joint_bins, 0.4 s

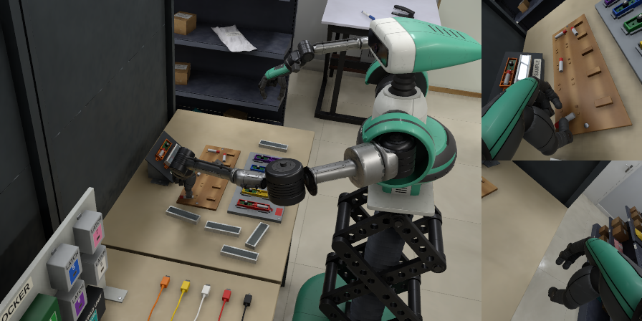R joints 63 96 -64 117 73 -48 28, 460 -409 956, 0 0 -100, 100 0 0, 40, tips 15 20 125, 24 75 126, 7 75 125, -10 41 66, -21 39 60. L joints 87 34 -96 58 123 -56 -63, 611 148 871, -1 -1 -100, -28 96 0, 8, tips 18 -30 106, 18 -63 108, 7 -43 74, -10 -40 66, -21 -39 59. Torso joints 265. Base. Camera 194 1429 1946, 16 -80 -57, -97 -24 6

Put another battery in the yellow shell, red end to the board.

128 128 128 128 128 128 128 105 128 128 128 128 128 128 128 128 128 128 128 128 128 128 128 125 123 129 120 127 129 125 20 128 128 128 128 128 128 128 128 128 128 128 128 128 128 128 128 128 128 128
